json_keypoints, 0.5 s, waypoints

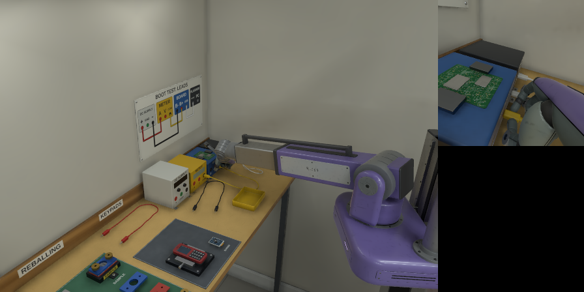R 585 -571 30, 40 -20 -89, -45 -89 0, 0, tips 14 37 104, 19 60 103, 7 33 70, -8 29 65, -17 31 57. Base. Camera 442 953 845, 8 -91 -41, -100 -9 0
{"arm": {"points": [536.8, -546.5, 137.6, 589.5, -561.7, 30.4, 580.5, -579.6, 30.3], "thumb": [14.1, 36.7, 103.9], "index": [19.4, 60.2, 102.9], "middle": [7.3, 32.6, 69.8], "ring": [-7.8, 28.8, 64.6], "little": [-17.2, 31.4, 56.9]}, "base": [0.0, 0.0, 0.000]}

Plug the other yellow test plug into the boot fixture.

{"arm": {"points": [515.5, -538.8, 135.2, 568.2, -553.2, 27.9, 559.4, -571.3, 27.9], "thumb": [14.2, 32.0, 103.5], "index": [18.4, 63.5, 103.0], "middle": [6.8, 33.1, 74.2], "ring": [-7.6, 28.8, 66.6], "little": [-17.4, 32.0, 59.1]}, "base": [-0.2, 0.1, -0.001]}
